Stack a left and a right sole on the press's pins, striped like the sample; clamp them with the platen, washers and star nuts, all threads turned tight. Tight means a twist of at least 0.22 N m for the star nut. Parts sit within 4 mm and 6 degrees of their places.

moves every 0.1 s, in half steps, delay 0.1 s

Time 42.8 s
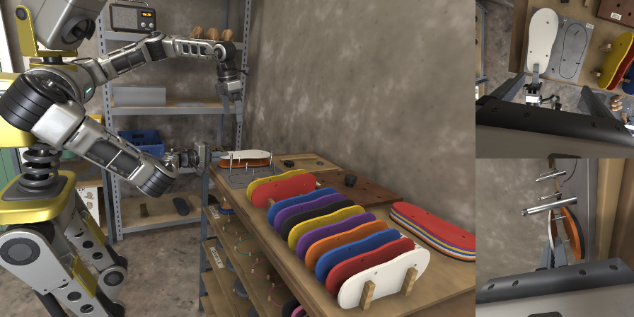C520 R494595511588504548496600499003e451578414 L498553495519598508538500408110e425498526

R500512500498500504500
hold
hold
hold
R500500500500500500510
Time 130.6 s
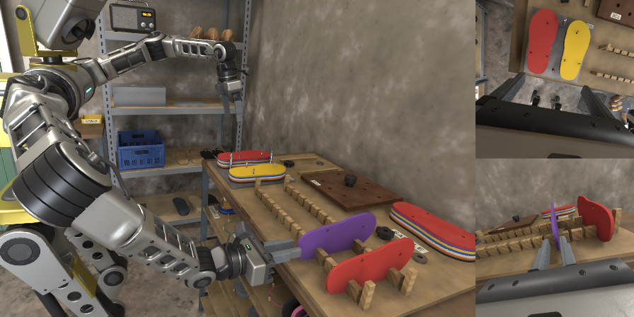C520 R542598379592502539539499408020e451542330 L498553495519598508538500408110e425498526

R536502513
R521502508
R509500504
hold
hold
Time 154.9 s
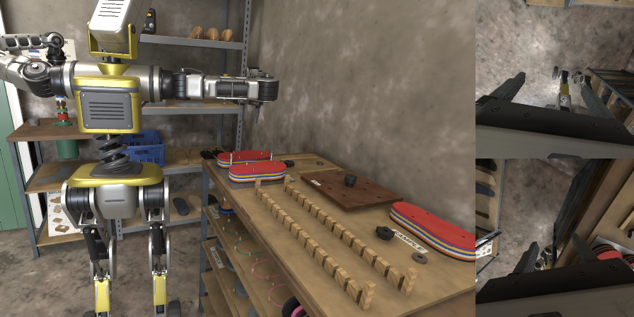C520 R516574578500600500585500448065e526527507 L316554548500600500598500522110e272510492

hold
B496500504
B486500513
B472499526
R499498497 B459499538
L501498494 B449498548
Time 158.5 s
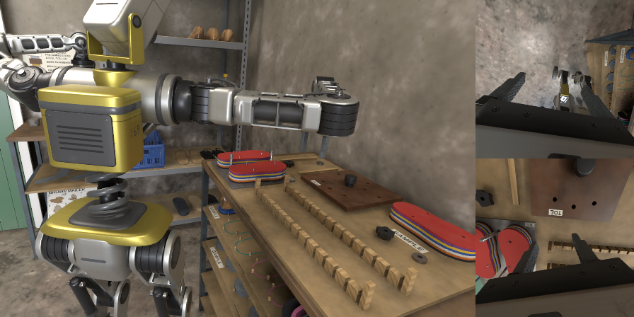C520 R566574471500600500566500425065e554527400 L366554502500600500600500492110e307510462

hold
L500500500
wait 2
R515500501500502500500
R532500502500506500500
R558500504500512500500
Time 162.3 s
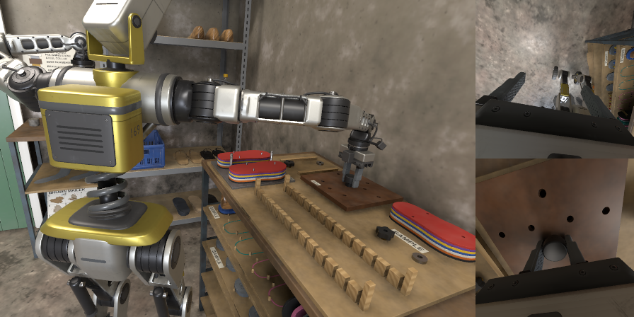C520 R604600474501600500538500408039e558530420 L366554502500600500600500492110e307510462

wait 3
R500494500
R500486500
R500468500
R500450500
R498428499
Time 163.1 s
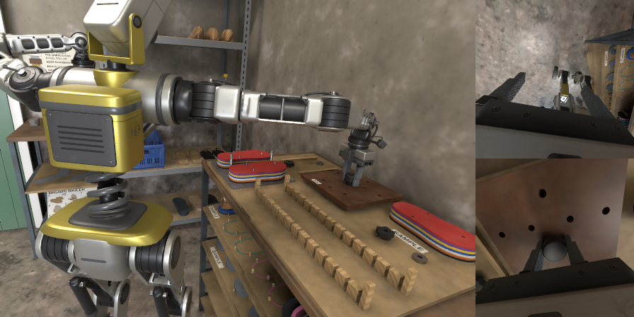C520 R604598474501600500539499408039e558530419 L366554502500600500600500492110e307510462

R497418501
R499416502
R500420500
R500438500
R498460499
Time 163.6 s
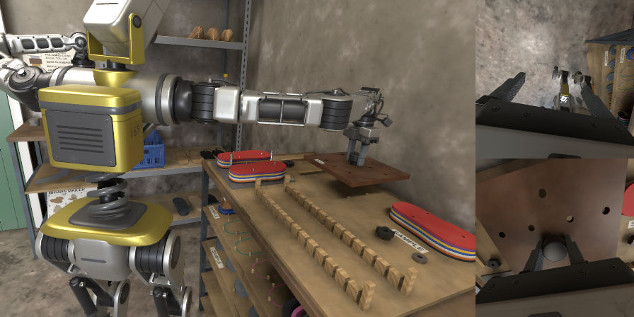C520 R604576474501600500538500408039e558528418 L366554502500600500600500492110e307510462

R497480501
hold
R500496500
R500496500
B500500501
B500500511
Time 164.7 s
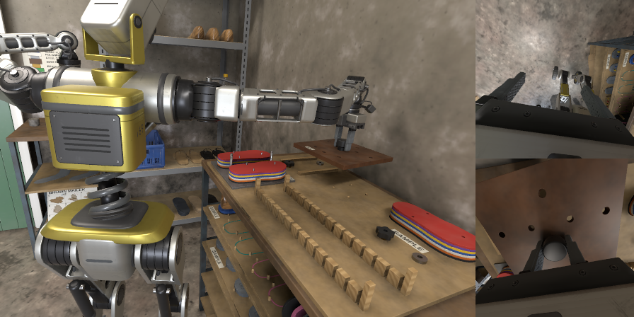C520 R594573498500600500552500414039e555528440 L355554493500600500600500506110e301510442

B500500528
R502496496
R503496495 L502500501
hold
hold
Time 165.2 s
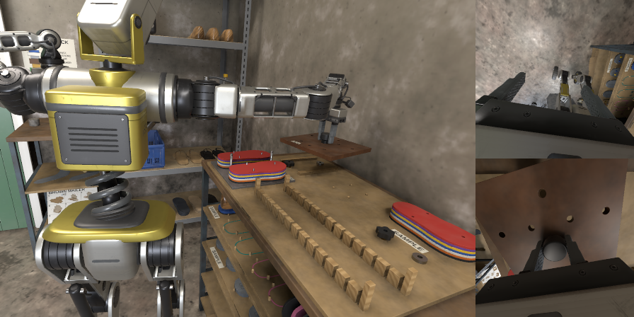C520 R588573509500600500557500418039e554528445 L350554488500600500599500513110e300510436

hold
B500500497
B500500485
B500500468
R503496495 L502500501 B500500452
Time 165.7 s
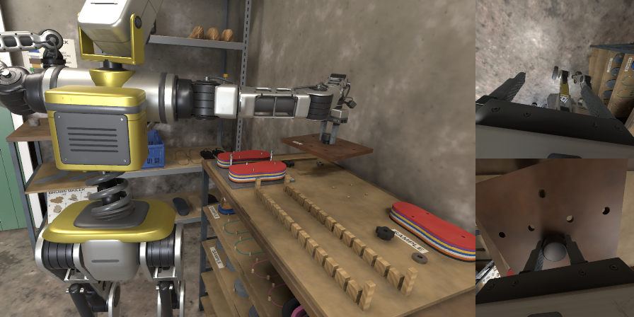C520 R590573504501600500555500416039e555528440 L352554490500600500600500510110e301510442

B500500442
R502496496 B500500439
B500500445
B500500457
B500500475
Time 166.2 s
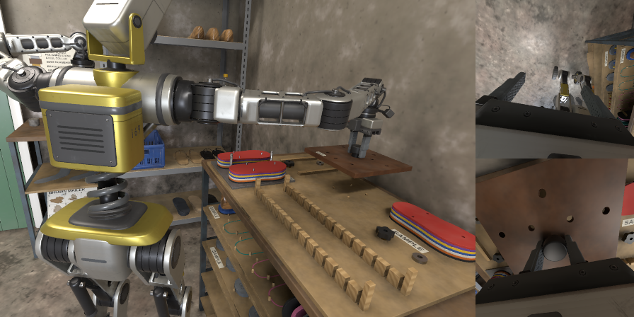C520 R606573468500600500536500407039e558528413 L369554504500600500599500489110e310510467

R496494503
R496494505 L496500498
hold
L498500499
R500496500
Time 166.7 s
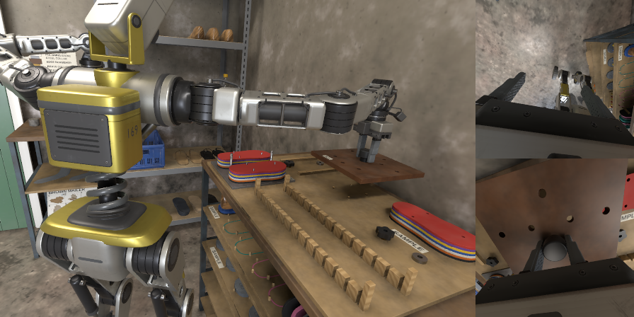C520 R607573464501600500534500406039e558528411 L371554505500600500599500486110e310510468

hold
hold
hold
R493496501500506500500
R487496505500512500500
R478494509500522500500
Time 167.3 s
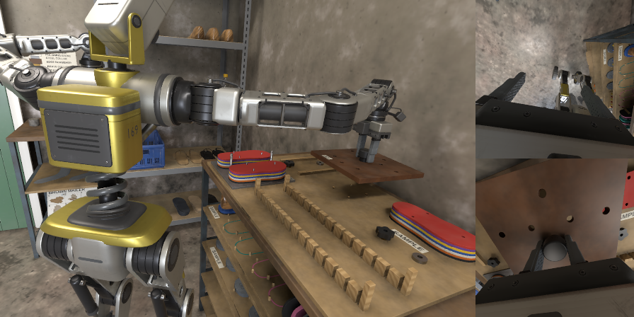C520 R606573464501600500530500405039e558528411 L371554505500600500599500486110e310510468

R469494514500530500500
R463496516500534500500
R461496516500536500500
R461494516500536500500
R461494516502536501500
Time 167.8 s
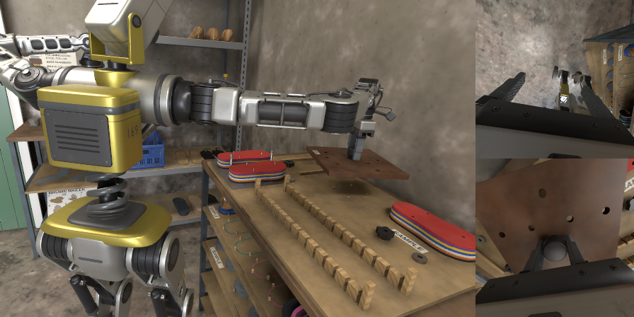C520 R596573468501600500498500400039e557528408 L371554505500600500599500486110e310510469

R461496516502538501500
R461496516500538500500
R460496518499536502500
R460496518499536502500
R461496516500538500500
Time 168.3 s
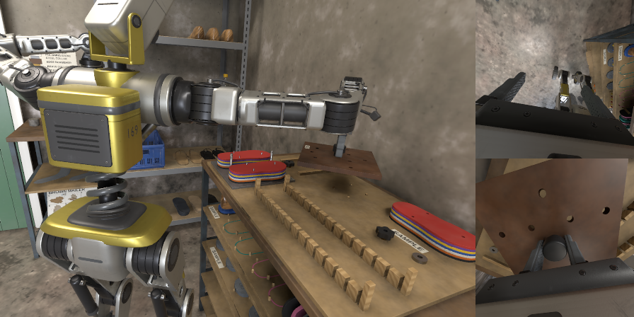C520 R587573473500600500467500406039e557528407 L371554505500600500599500486110e310510469

R461494516500538500500
R461494516500536500500
R461496516500536500500
R461496516500538500500
R461496516502538501500
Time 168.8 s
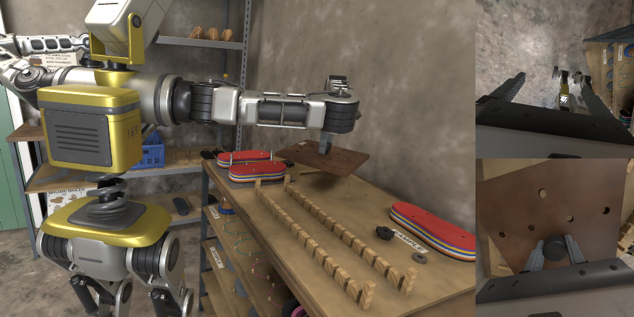C520 R575573478500600499433500426039e557528409 L371554505500600500599500486110e310510469

R461496516502536501500
R461496516500536500500
R461494516500538500500
R461496516500538500500
R461496516500536500500
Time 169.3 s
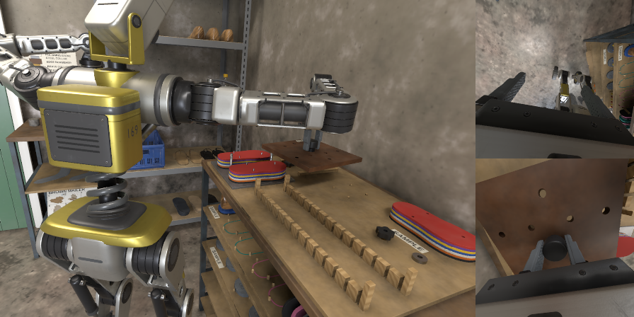C520 R565573482500600500411500454039e558528411 L371554505500600500599500486110e310510469

R461496516499536502500
R461494516500538500500
R461496516500538500500
R461496516502536501500
R461496516502536501500
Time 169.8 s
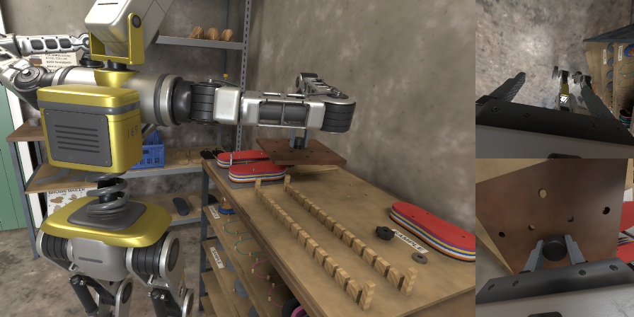C520 R555573487500600500401500488039e558529415 L371554505500600500599500486110e310510469

R461496516500538500500
R461496516500538500500
R461496516500536500500
R461494516500536500500
R461496516500538500500
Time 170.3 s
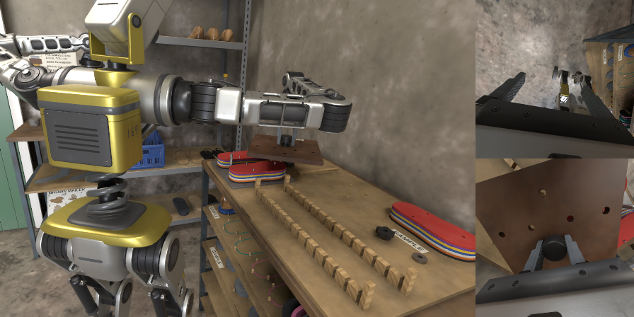C520 R544573491500600500403500523039e558530422 L371554505500600500599500486110e310510469

R463496517502538501500
R463496517502536501500e499498524
R461494516500536500500e499498529
R461496516500538500500e498498530
R461496516500538500500
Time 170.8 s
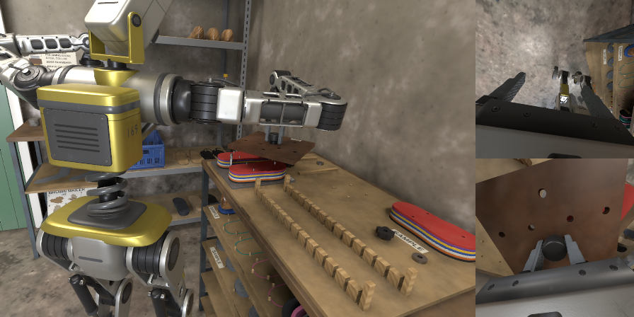C520 R535573495500600500415500553039e558531427 L371555505500600500599500486110e310510469

R461496516500536500500
R461496516500536500500
R461496516500536500500
R461496516502536501500
R466502515502536501500
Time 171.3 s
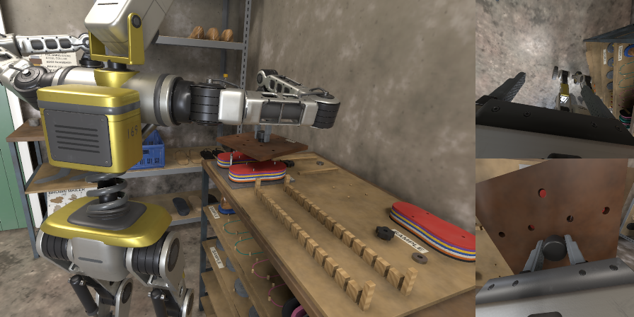C520 R523573500500600500441500581039e556532437 L371554505500600500599500486110e310510469

R471508513500534500500
R479518507500528500500
R487524505500520500500
R495522502499510502500
R497514501
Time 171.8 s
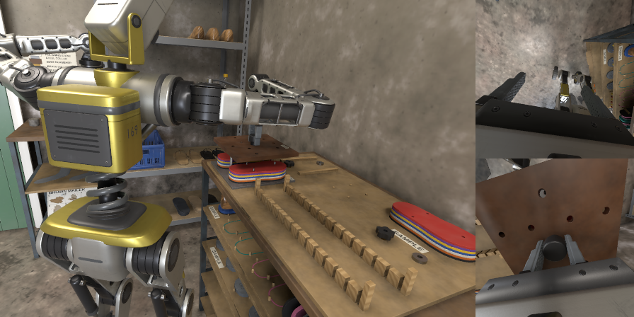C520 R518579502500600500461500592039e555534441 L371554505500600500599500486110e310510469

R500504500
R500498500501500498500
hold
hold
hold
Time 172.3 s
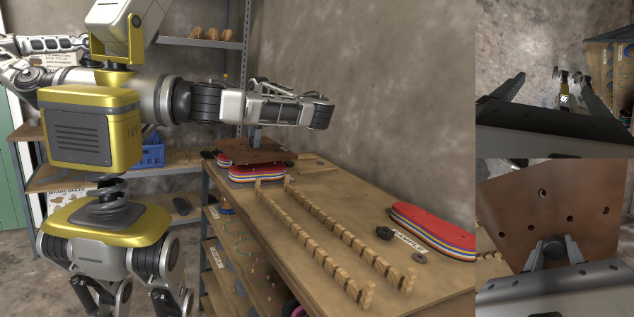C520 R519580503500600500461500592039e555534441 L371554505500600500599500486110e310510469

R498498499499502502500
R498500499
R498504499
R498506499
R498506499498500499500
R500504500
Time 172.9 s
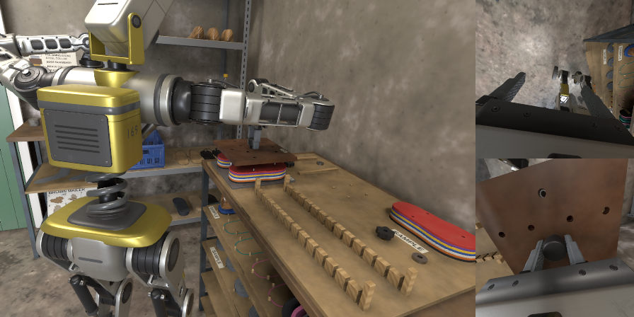C520 R518582502499600500462500593039e555535441 L371554505500600500599500486110e310510468

R500502500
hold
R498498499
hold
hold
R500500500
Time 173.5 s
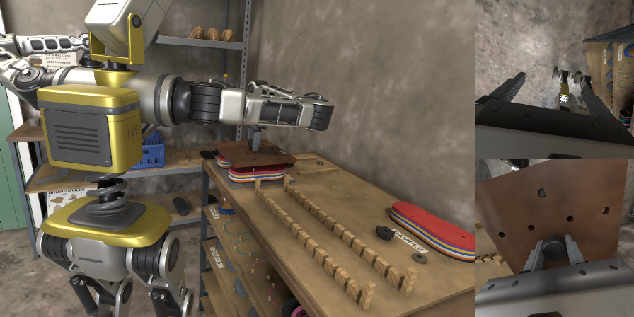C520 R518583503500600499462501593039e555535441 L371554505500600500599500486110e310510468

R500506500
R500514500
R500518500
R500520500
R501518498
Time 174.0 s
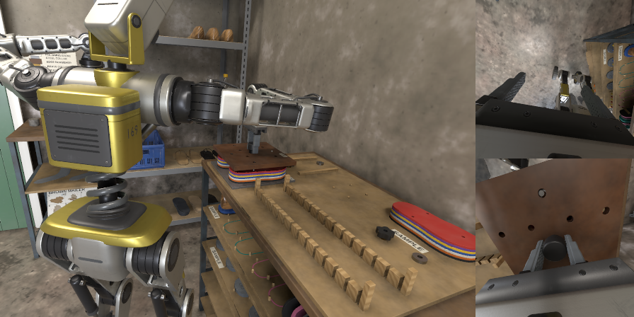C520 R518587503500600499462501593039e555536441 L371554505500600500599500486110e310510469

R500512500
R500504500
R498500499
hold
hold
R498502499500500500521
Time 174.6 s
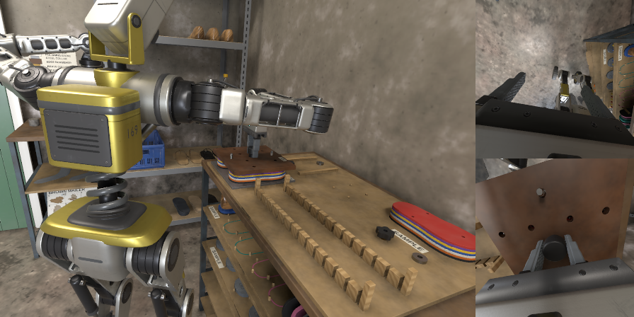C520 R518590503500600499462501593039e555537441 L371554505500600500599500486110e310510469

hold
hold
hold
R500496500
R500486500
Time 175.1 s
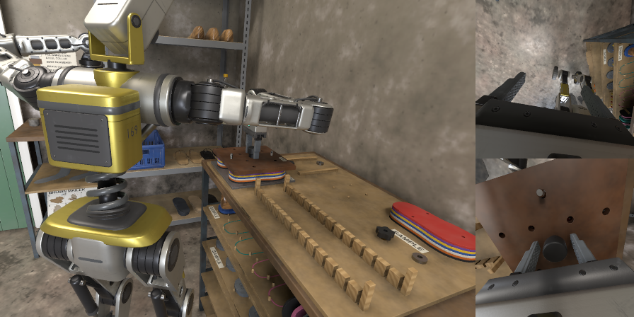C520 R518590502500600499462501593060e555537441 L371554505500600500599500486110e310510468

R503468499500498500500
R505450494500496500500
R513438482500488500500
R527434467500478500500
R543446448500470500500
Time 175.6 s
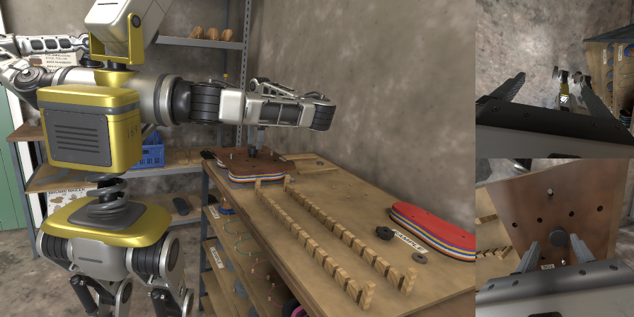C520 R521577499500600499454500589060e556533437 L371554505500600500599500486110e310510468

R558468431500468500500
R566486419498466499500
R571496414498464499500
R572500413500464500497
R572500413500466500497e485484386
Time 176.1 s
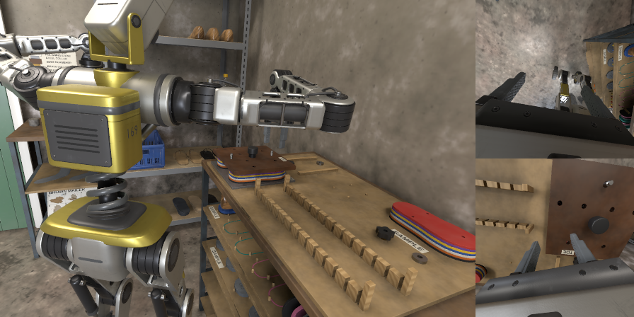C520 R539572478500600500428500570057e557528409 L371554505500600500599500486110e310510468

R573500411500466500497
R574500414500464500500
R574500412498464499496
R573500411498464499500
R572500413498464499500e461500430
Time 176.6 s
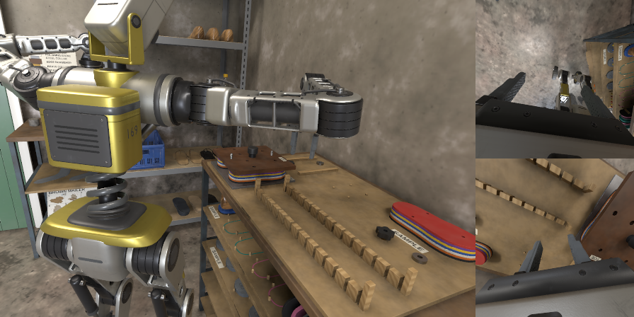C520 R556572456500600500411500546050e551525387 L371554505500600500599500486110e310510468

R572500413500464500500
R574500414500464500500
R574500414499464497500
R574500414499464497500
R573500411500464500500
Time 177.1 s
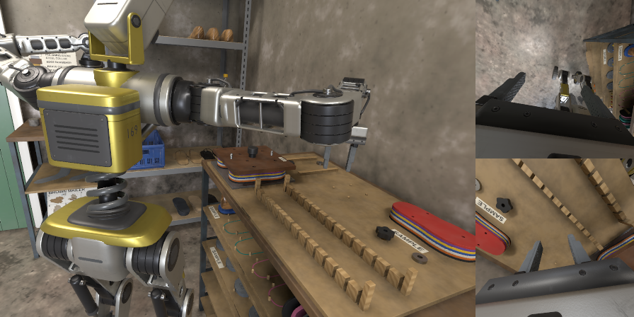C520 R578572430500600500401500512050e539524370 L371554505500600500599500486110e310510468

R573500411500464500500e486504484
R572500413498464499500e493506492
R572500413498464499500e497506496
R574500414498464499500
R570506416501464498500
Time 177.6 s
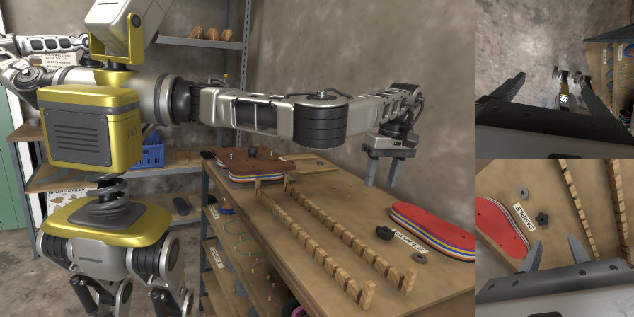C520 R597572406500600500402500480050e537525368 L371554505500600500599500486110e310510468

R566516423501464498500
R557538434498464499500
R548566448498464499500
R537584460499466497500
R530590470501468498500
